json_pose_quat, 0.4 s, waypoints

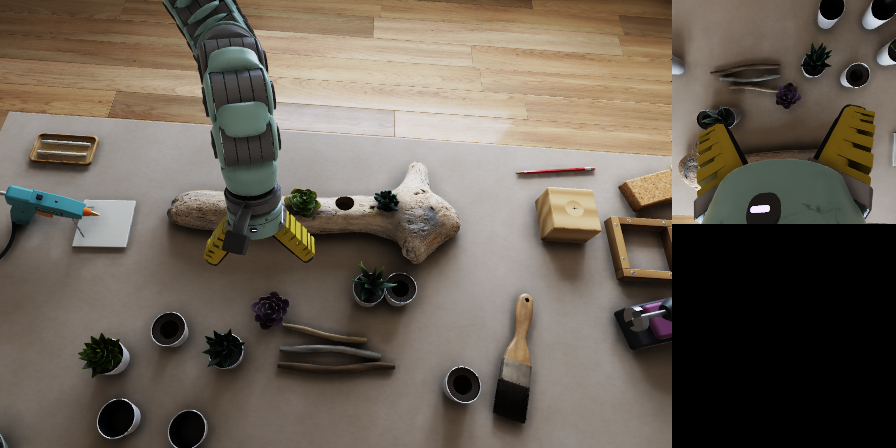R 518 467 211, 26 33 -91, 78 -63 -1, 87. Camera 613 692 812, -31 -29 -90, -74 67 4
{"arm": {"position": [0.518, 0.467, 0.211], "rotation": [0.094, -0.882, -0.419, -0.191], "gripper": 0.087}}

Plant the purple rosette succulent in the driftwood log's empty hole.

{"arm": {"position": [0.517, 0.467, 0.110], "rotation": [0.095, -0.882, -0.420, -0.191]}}
